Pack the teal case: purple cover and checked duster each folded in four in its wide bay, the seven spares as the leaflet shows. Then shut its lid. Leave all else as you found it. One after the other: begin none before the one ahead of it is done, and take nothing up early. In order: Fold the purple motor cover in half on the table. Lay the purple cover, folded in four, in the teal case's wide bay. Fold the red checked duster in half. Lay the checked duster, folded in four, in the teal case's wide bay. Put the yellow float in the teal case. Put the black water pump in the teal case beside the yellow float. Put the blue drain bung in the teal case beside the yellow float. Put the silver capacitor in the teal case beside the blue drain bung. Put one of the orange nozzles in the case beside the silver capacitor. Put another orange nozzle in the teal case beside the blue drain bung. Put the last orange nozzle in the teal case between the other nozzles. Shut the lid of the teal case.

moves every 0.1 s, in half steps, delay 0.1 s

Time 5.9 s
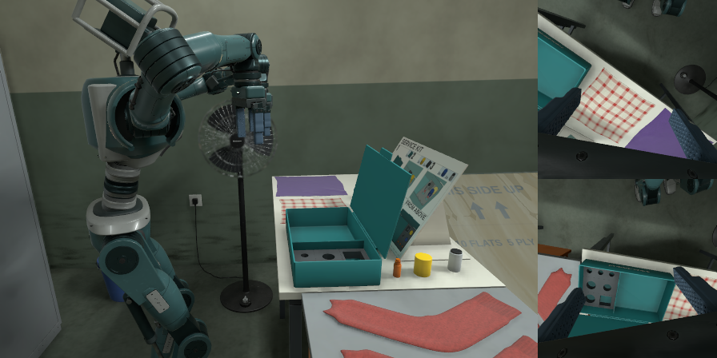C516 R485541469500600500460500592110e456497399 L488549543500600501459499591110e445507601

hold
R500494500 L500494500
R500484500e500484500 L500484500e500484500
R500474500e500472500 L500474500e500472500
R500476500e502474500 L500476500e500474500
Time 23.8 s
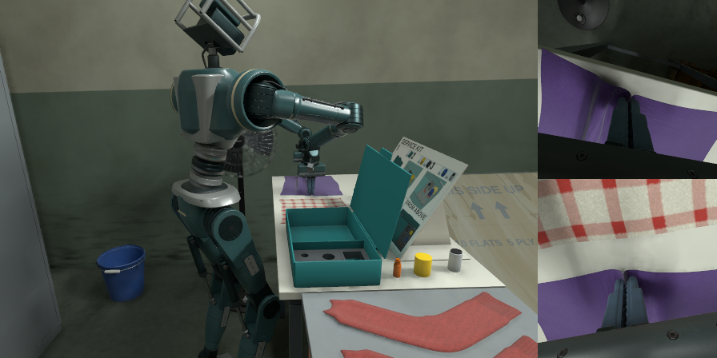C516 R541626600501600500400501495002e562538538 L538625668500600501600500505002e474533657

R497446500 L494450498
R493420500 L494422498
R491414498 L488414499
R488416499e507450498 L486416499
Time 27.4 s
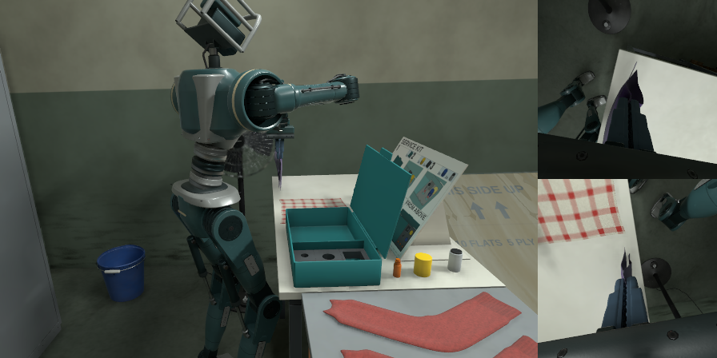C516 R508585600499600500400499496002e560516547 L505585666499600499600501505002e436504676

hold
R512522501 L512522501
R524542501 L524542501
R539548502 L539550502
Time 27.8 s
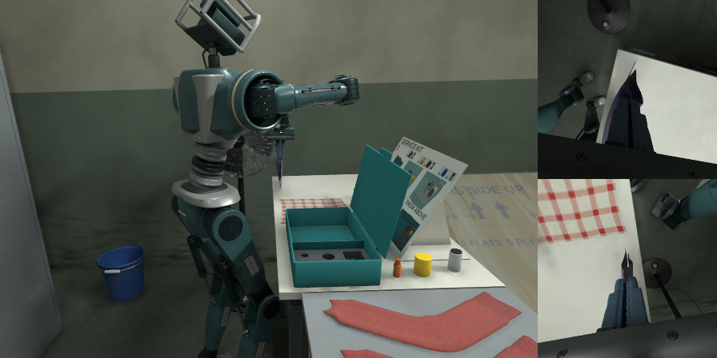C516 R509588600499600500400499496002e560517547 L506588666499600499600501505002e437505676

R550540503 L550542503
R558536504 L557536501
R560534503501500498500 L562534502500500497500
R565538504502500494500 L566538503500500493500e556526480
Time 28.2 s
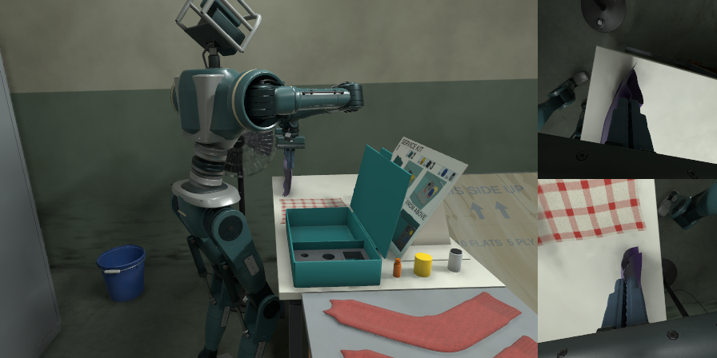C516 R520597600499600499400499496002e562522542 L517596667499600499600501505002e448511673

R569544505500500490500 L569546502502500491500
R568550507501500488500 L569550502501500488500
R566552505501500488500e501512496 L566552503501500488500
R562550505501500488500 L560550503501500488500
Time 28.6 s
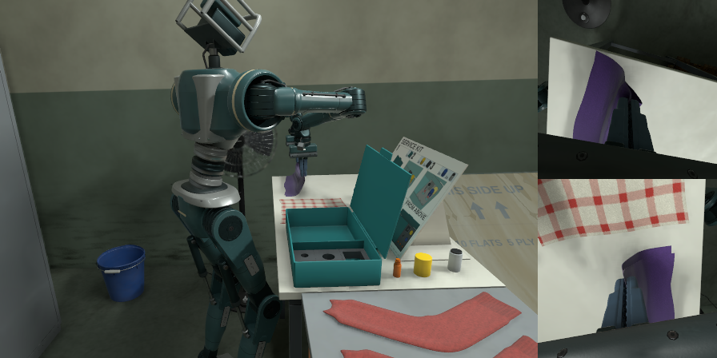C516 R535607601505600500400505496002e564526539 L531606667505600499600495505002e460518669

R555548504501500488500 L556550500501500488500
R549550505501500488500 L550550501501500486500
R548552504501500488500 L549550502501500486500
R548552504501500488500 L548552504500500487500
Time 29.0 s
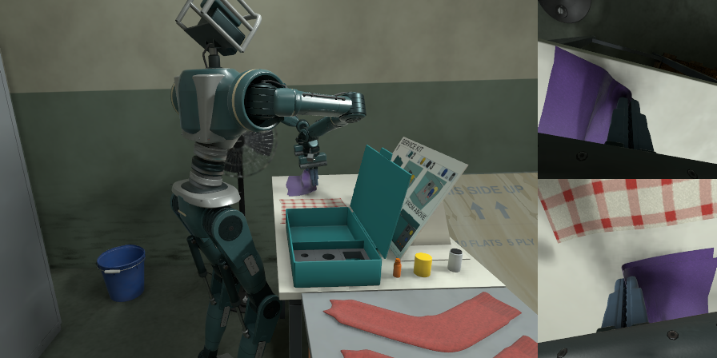C516 R546617601514599500401514496002e563529539 L543617668514599500599486504002e468528663

R546548502501500488523 L544550501501500488523
R529530502 L528530499
L510512500
R500504500
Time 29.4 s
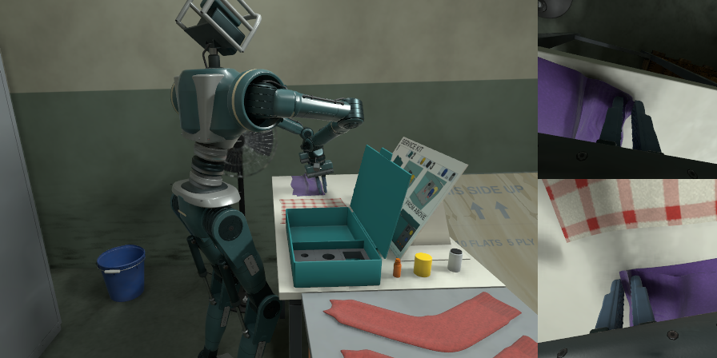C516 R554625601520598501402520496015e562534539 L551624668520598501598480504017e473537657

hold
hold
R500504500 L497508500
R510486500 L507490500
R519464502500500500500 L514468501500498500500e511478499
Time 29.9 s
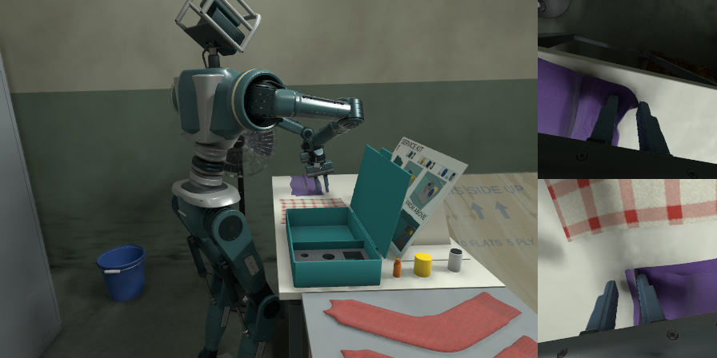C516 R554625601520598501402520495025e562534539 L551624668520598501598480504025e474538656

R512450507500492500500 L508450496498492499500
R500452513500484500503 L490452487498484503503
R494468521500474503500e501474506 L476468482496474505500
R493480525499466504500 L473480477495466504500
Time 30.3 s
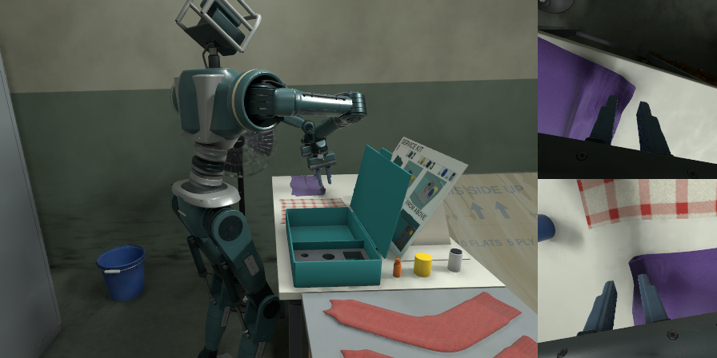C516 R556615604519598502403519488028e564529538 L551615666519598501597481513028e473531658

R494486528499464504500 L469486474495464504500
R494488528499464504500 L469486471495464504500
R494488528499464504500 L470488470494464505500e491466508
R494488528499464504503 L471488472494462505503e494468508
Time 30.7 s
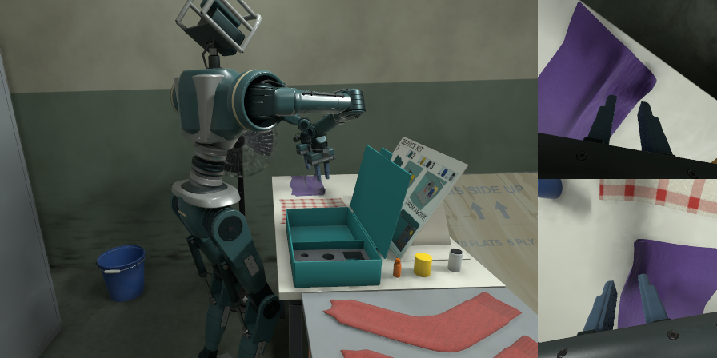C516 R555612609514599506409515462028e563527540 L545612660516599502591484539028e470525662

R494488528499462502500 L472488474495464504500
R495488526498462503504 L471488472493464502503
R495488526498464503500 L471488472493464502500
R495488526498464503500 L472486471493464502500
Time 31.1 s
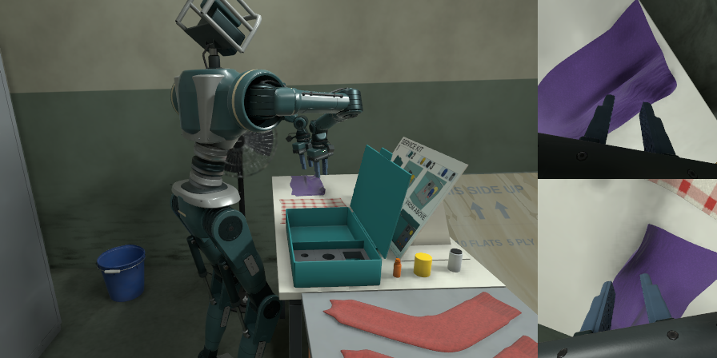C516 R554610615509599507422512439032e562527543 L539609655514599502577488562033e467519664

R495488526498464503500 L472488471493464502500
R495488526498464503500 L471488472493464500500
R493490525496462502500e487498523 L471488472493464500500
R493490525497462500503e486494525 L472486471493464500504e481494511
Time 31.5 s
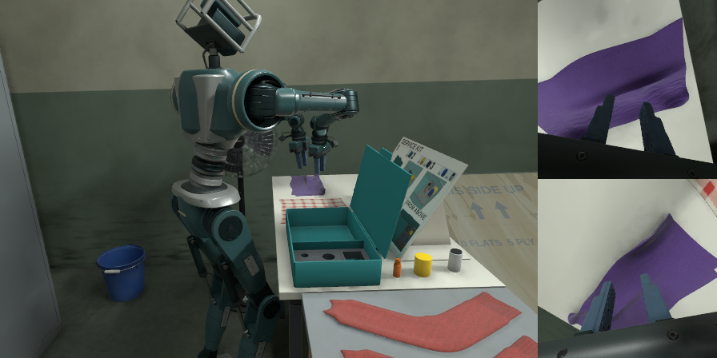C516 R553607621504600507441508420032e560527547 L533606649513599501558491581033e464514666

R495488526497464500500 L472486471494462501500
R498488526496464502505 L472488471493462500503
R496488525496464502500 L472488474493464500500
R495488526497464500500 L472488474493464500500
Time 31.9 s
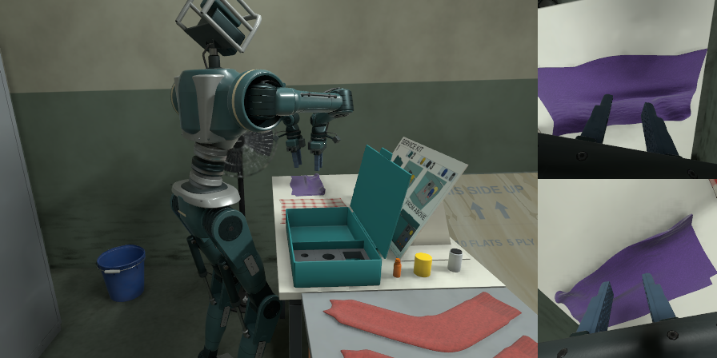C516 R552605626501600504465504407037e556527552 L527603642514599500534495594037e460512668

R495488526496462499500 L473488472494464498500
R496488525496462499500 L473488472495464496503
R496488525496464499500 L472488471494464498500
R497488523497466500503 L474488475494466498500e492482501
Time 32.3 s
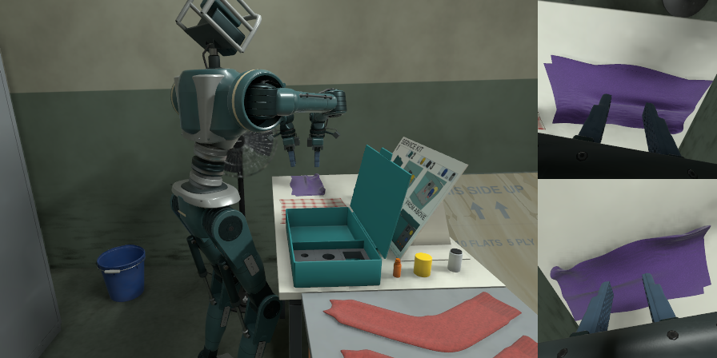C516 R551602632499600501491501400037e552527558 L521601636516599500508499600040e457509669

R498492516497478500500 L484492485497480498500e494486501
hold
L500500497499498502500
hold
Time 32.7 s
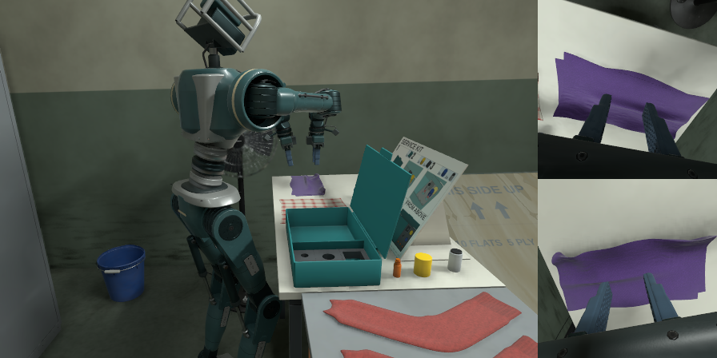C516 R550601634499600499504499400040e548528563 L518599634517599500496500600040e456507670

L500500500500500500500
hold
hold
hold
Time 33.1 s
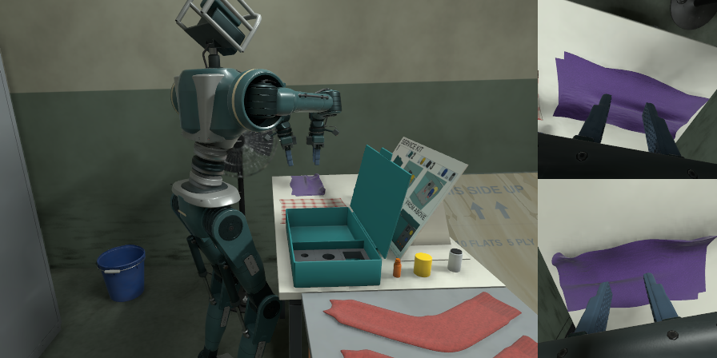C516 R550601634499600499504499400040e549528562 L518599634517599500495501600040e456507670

R507530500500506500500 L505530506500506500500
R514558498500514500500 L509558512500514500500
R515574497500516500500 L509572514500516500500e508562503
R516570499502516501500 L508570516500516500500e502564504
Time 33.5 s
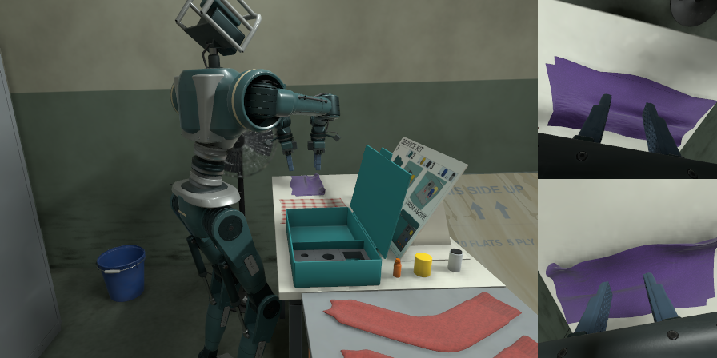C516 R552609634499600499498499400040e548531563 L519607635517599499502501600040e457511670

R511566499500514500500e480536510 L505568514500514500500e506554499
R511562499501512498500e479532511 L506562509501510498500e511540496
R504554501e477530510 L504552505501506498500e512532494
R503546500500502500500e477528510 L502544501e509526494
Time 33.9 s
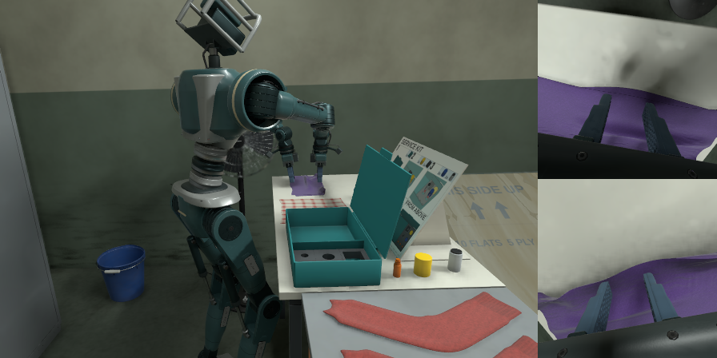C516 R555623633499600500488500401040e544539565 L520621638516599498510500599040e459523669

R500524500 L500526500
R500512500500500500497
R500512500500500500490
hold
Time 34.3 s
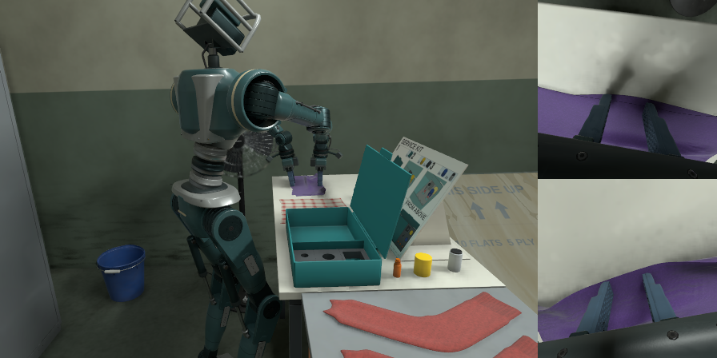C516 R555626633500600499488499401034e540543566 L521625638517598499511500599040e460526669

R499510502502500501509
hold
hold
hold
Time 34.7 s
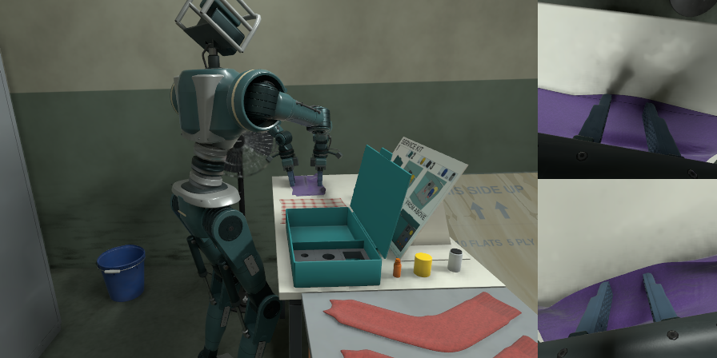C516 R555626634500600499488499401039e540543567 L521625638517598498511500599040e460526669

R500512497
L497512500
R500514497 L497514500
R500516497
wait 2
R500516497500500500494 L497516500499500502494
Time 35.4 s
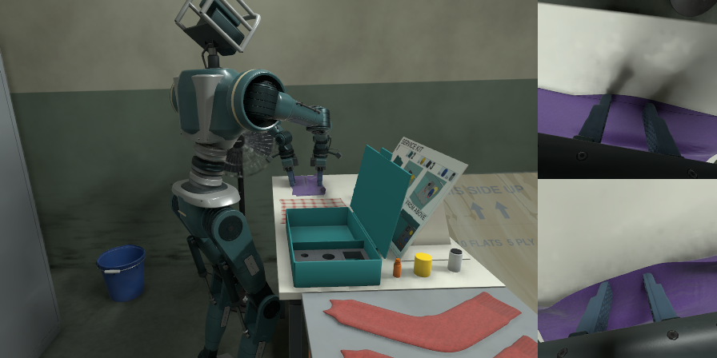C516 R555626634500600500488500401039e540543567 L521625638517598498511500599040e460526669

hold
R500518497 L496516499498500503494
hold
L496516499499498502494
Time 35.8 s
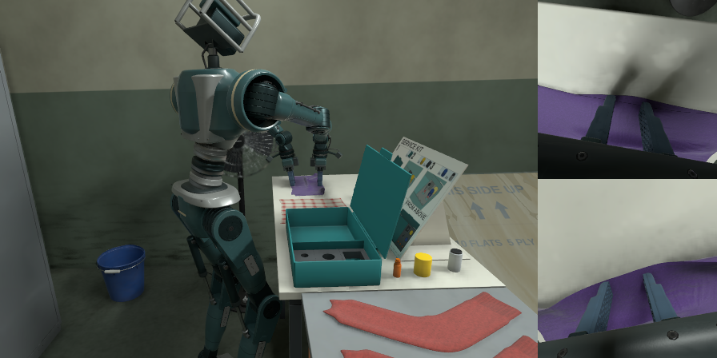C516 R555626634500600499488499401039e540543567 L521625638517598498511500599030e460526669

R502516501502498501494
L496516499498500503494
R499516502502500501494
L496516499499500502494
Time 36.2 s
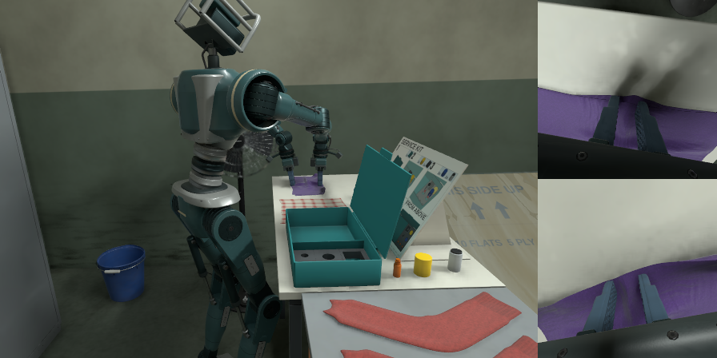C516 R555626633500600499489499401028e540543567 L521625638517598499511500599021e460526668

R499516502502500501494
L496516499497500500494
R499514502502500501494
L496516499498500503497
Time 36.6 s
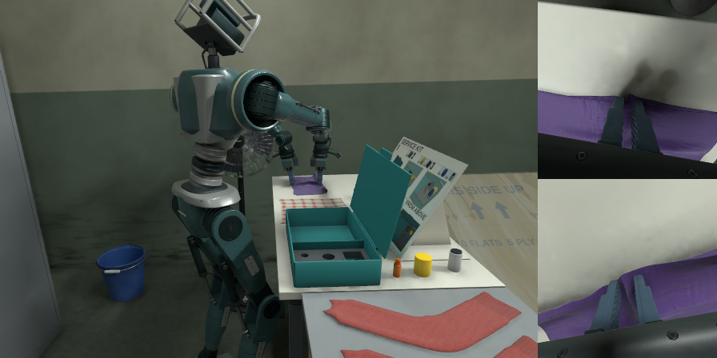C516 R555626633500600499488499401018e540543567 L521625638518598498511500599009e460526669

R500516500502500501495
L496516499499498502497
R500516500502500501497
hold
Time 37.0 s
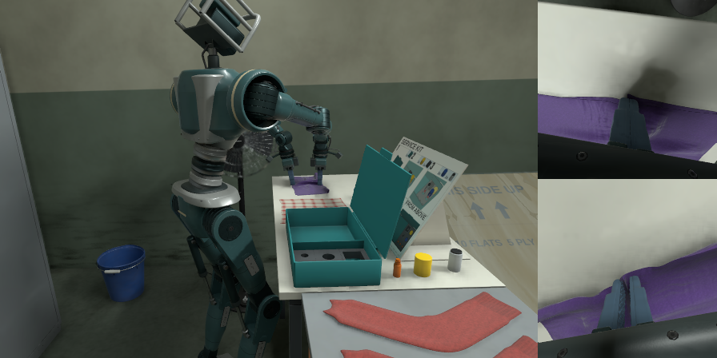C516 R555626633500600499488499401008e540543567 L521625638518598498511500599000e460526669

hold
hold
R500516500500500500497 L496518499
R500516500500500500504
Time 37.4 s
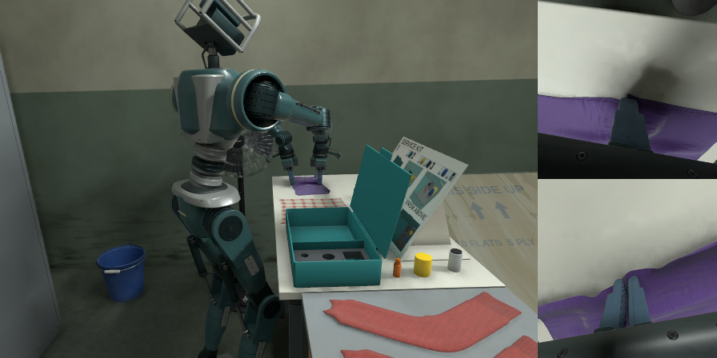C516 R555626633500600500488500401002e540543566 L521625638518598498511500599000e460526669

R500516500502500501504
hold
L496516499
R500516500499500502500
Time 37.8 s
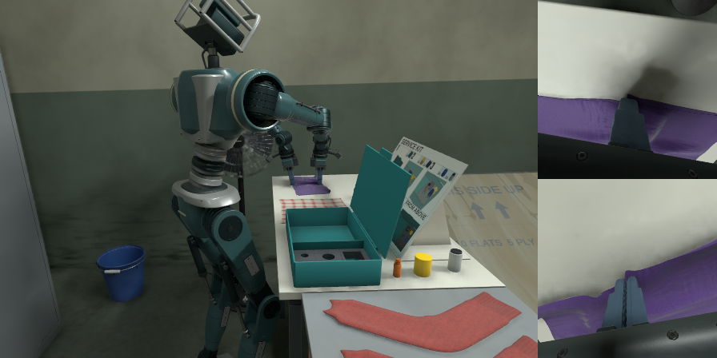C516 R555626634500600500488500401002e541543566 L521625638518598498511500599000e460526669

hold
hold
L496502499498500503510
L496488499498500503540
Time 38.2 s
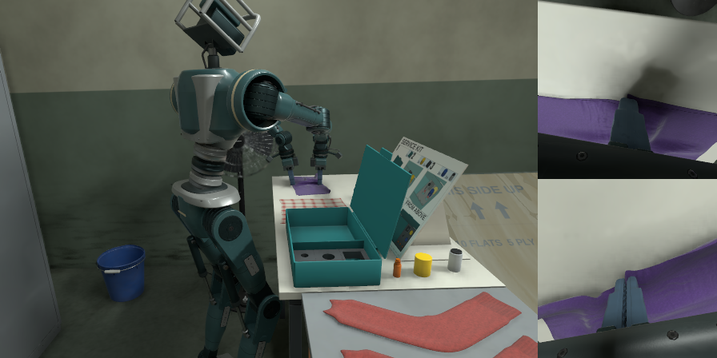C516 R555626634500600500488499401002e540543567 L521625638518598498511500599000e460526669

L500476503
L502474501500500500500
L502486501
L502496501
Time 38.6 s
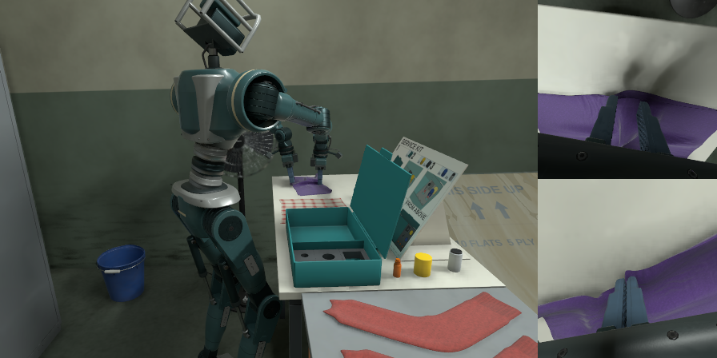C516 R555626634500600499488499401002e540543567 L520620638517599498511501599030e458524670

hold
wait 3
L502504501
hold
L502504501
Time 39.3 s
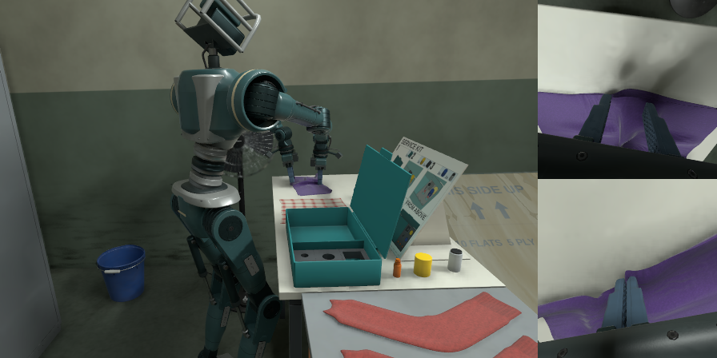C516 R555626634500600499488499401002e540543567 L520620638517599498511501599040e458523670

hold
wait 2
L503504502500486500500
L508506503500474500500
L508508503500470500500
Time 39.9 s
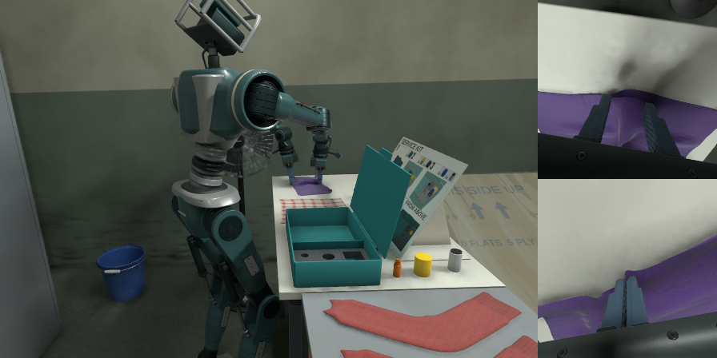C516 R555626634500600499488499401002e540543567 L521620638517599498507501600040e458524669

L506510502499472502500e513500493
L503516502499484502500e509504494
L503520502500494500500
L502516501
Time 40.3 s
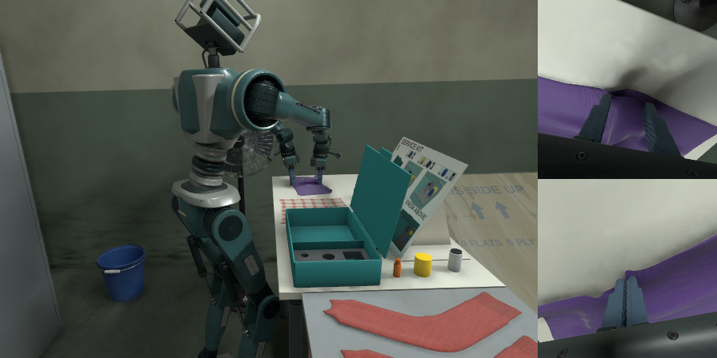C516 R555626634500600499488499401002e540543567 L522622638517599501489501599040e460525668

hold
hold
hold
L504502501
L508502503
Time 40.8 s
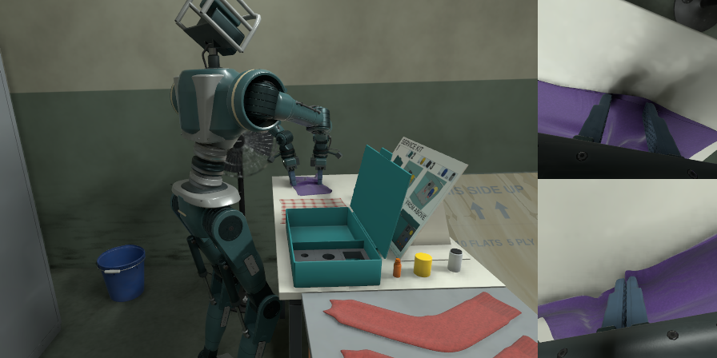C516 R555626634500600499488499401002e540543567 L522624638517599501488501599040e461526668

L506500502
hold
hold
hold
L502506501
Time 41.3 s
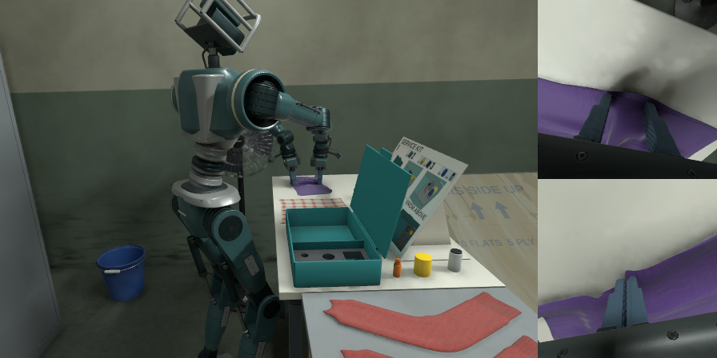C516 R555626634500600499488499401002e540543567 L522624638517599501488501599040e461526668

L502512501
L502516501
L502518501
L499520502
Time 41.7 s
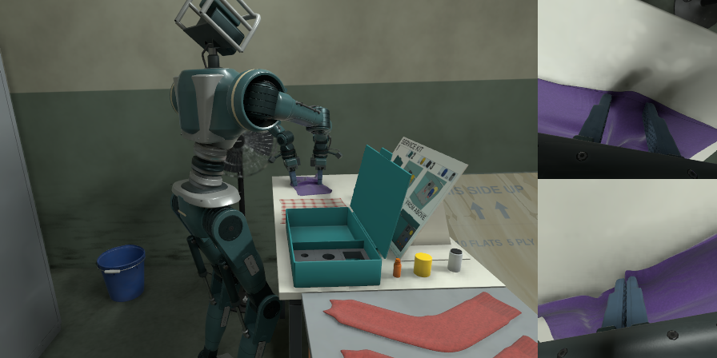C516 R555626634500600500488500401002e540543567 L523625638517598502488500599040e461527668

L499520502
L499520502499500502494
hold
L497518500499500502494
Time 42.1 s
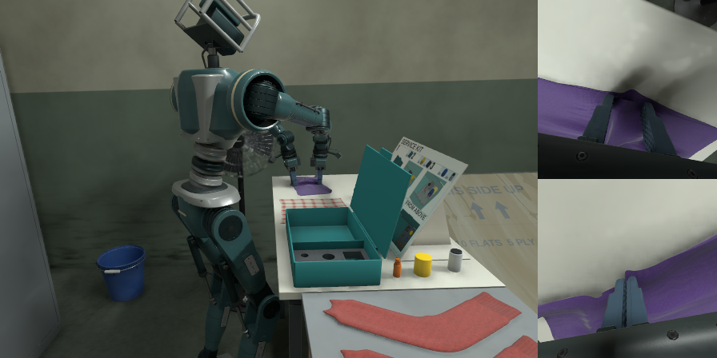C516 R555626634500600500488500401002e540543567 L523625638517598502488500599035e461527668

hold
L496520502499500502494
hold
L496520502499500502494
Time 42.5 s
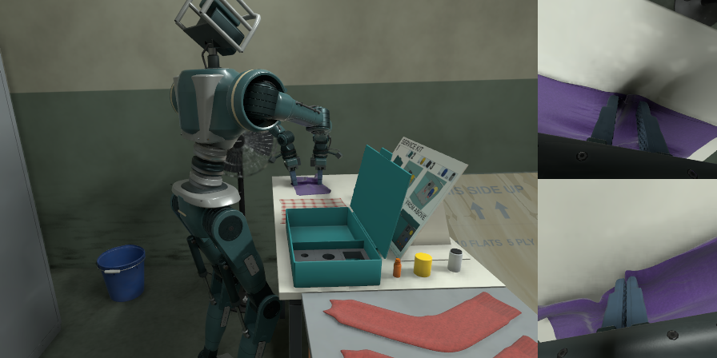C516 R555626634500600500488500401002e540543567 L523625638517598502488500599024e461527668

hold
L496520502500500503494
hold
L496520502499500502495
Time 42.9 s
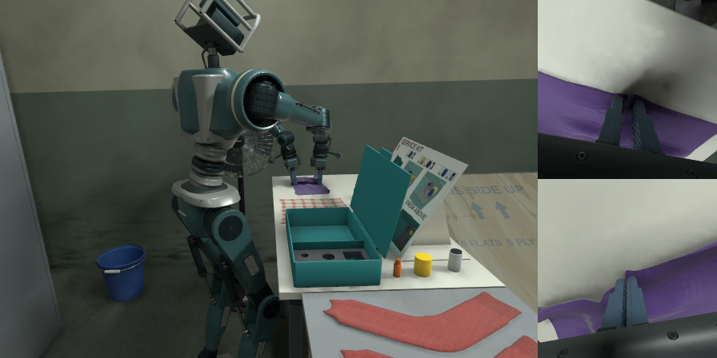C516 R555626634500600500488500401002e540543567 L523625638517598502488500599014e461527668

L496520502499500502500
L495520504500500503497
hold
L496520502500500503497
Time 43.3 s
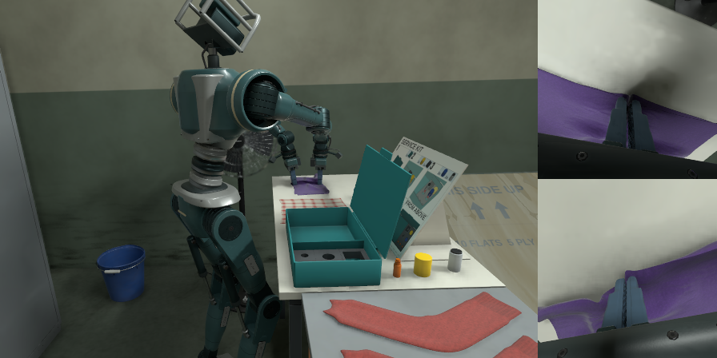C516 R555626634500600500488500401002e540543567 L523625638517598502489500599005e461527668

hold
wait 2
L494522501499500502500
L494520501499500502504
hold
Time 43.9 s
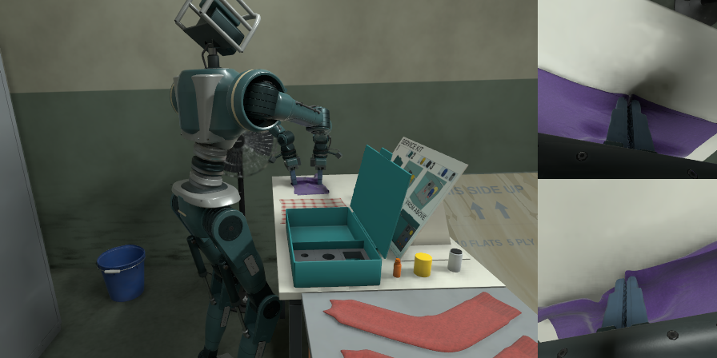C516 R555626634500600500488500401002e540543567 L523625638518598502489500599003e461527668

hold
L494522501
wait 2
R500500497 L496504502
R500482497 L497488500
R500462500 L500466500
R498446499 L500450500
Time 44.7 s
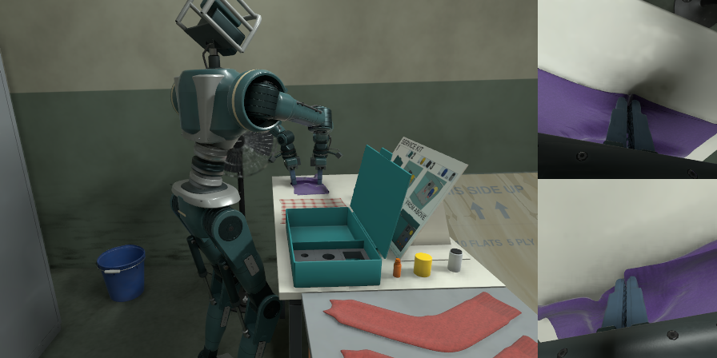C516 R555625634499600500488499401002e542542565 L523624638517599501489501599004e461526668

R497442498 L500444500
R500446497 L502446501
R500466500 L502466501e496476502
Le500488500
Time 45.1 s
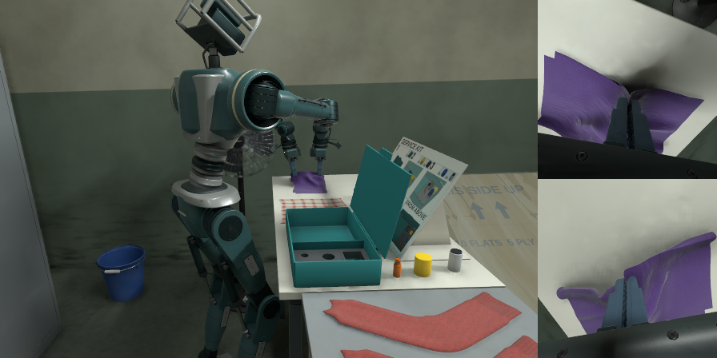C516 R554613633499600500488500401002e547535563 L523612639517599501488501599004e458520670

L500500500
hold
hold
hold
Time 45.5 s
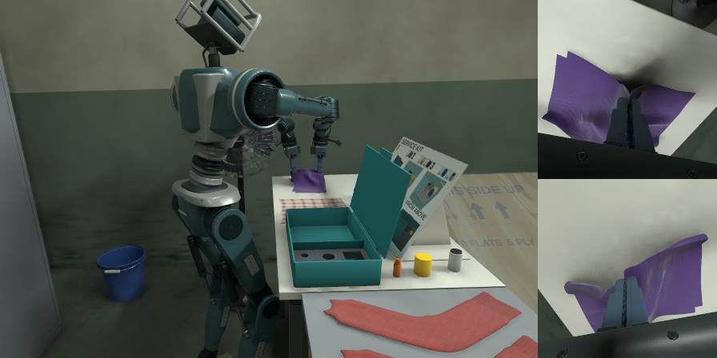C516 R554612633499600500488500401002e547534563 L523611638517599501488501599004e458518670

hold
L498500499
hold
R500500500
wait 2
R500462500 L500462500
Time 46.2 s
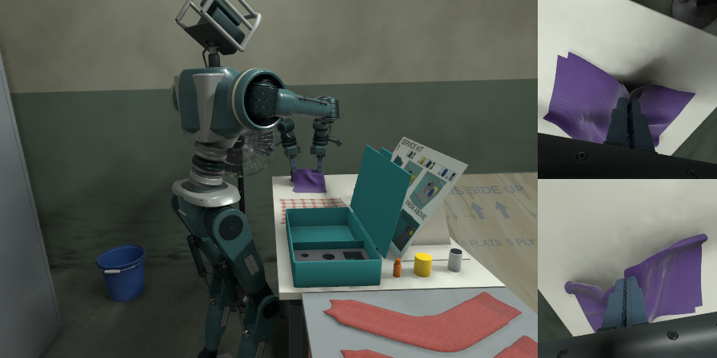C516 R554612633499600500488500401002e547534563 L523611638517599501489501599004e458518670

R501424498 L500424500
R501406496e520440487 L501404498e479446504
R501410488 L501410496e486448499
R502410474498508499500 L504410485500508500500e487452497
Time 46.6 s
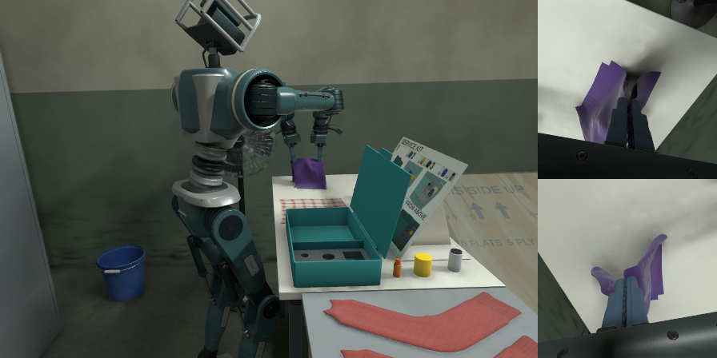C516 R554596633499600500488500401002e550526561 L523595638517599501488501599004e455511671

R504410455497518500500 L505410474500518500500e496456492
R503418437499524502500 L508418463502526501500
R504426422499528502500 L511428453500530500500
R504444410499534502500 L514446445500534500500
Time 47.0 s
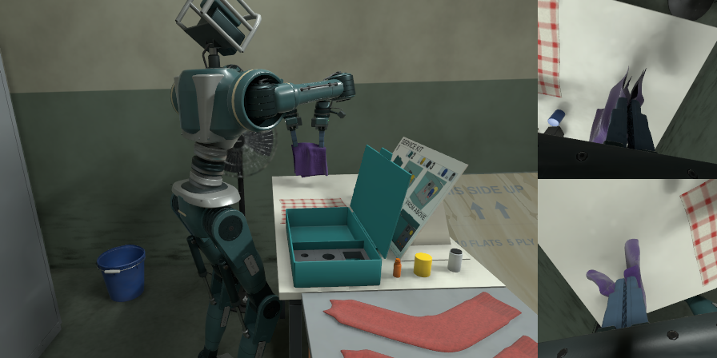C516 R555578623499600500475500403002e557514551 L525577632517599499503500600004e454502669

R501464403499538502500 L515464441500536500500
R500486402497538500500 L516482439500538500500
R499498403497538500500e523484411 L517494438499538502500e538498476
R497502402499538502500e517486409 L519502436498538499500e542502474
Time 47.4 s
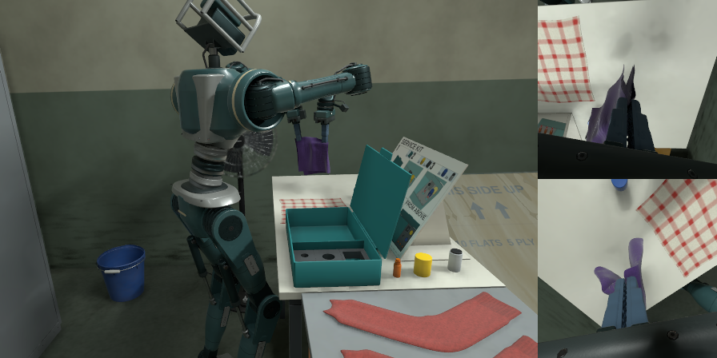C516 R555571603500600500450500413002e565508532 L528570619516599495529500596004e459499666

R497502402499538502500 L521502436498538499500e539504475
R496502404499538502500 L521500436500538500500
R495502405497538500500 L521500436500538500500
R493500407497538500500 L524500433498538499500
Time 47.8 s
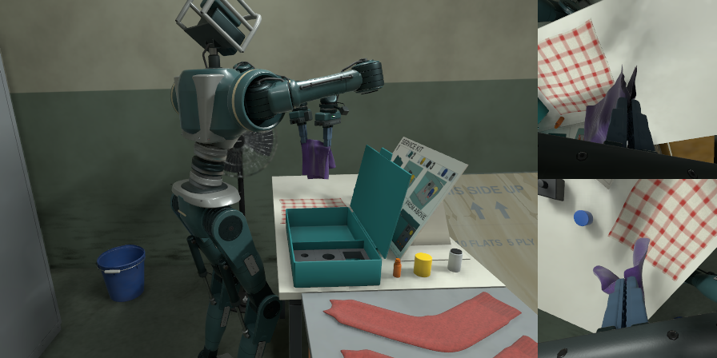C516 R554571583499600500428500431002e568506512 L532570606513599490555501584004e468500660

R492500408499538502500 L524500433498538499500
R492500408499538502500 L525500431500538500500
R492502416499536502500 L523500434501534498500e542506454
R495502448498522499500 L514500458500522497500
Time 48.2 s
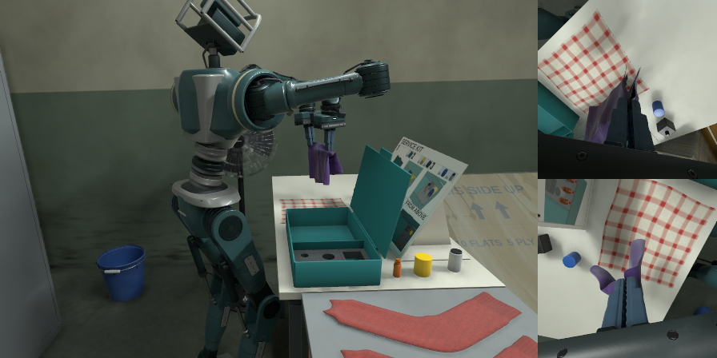C516 R552571563499600500411499454002e566507492 L538570591510599486576501565004e478503651

R498500483498508499500
L500500503
hold
hold
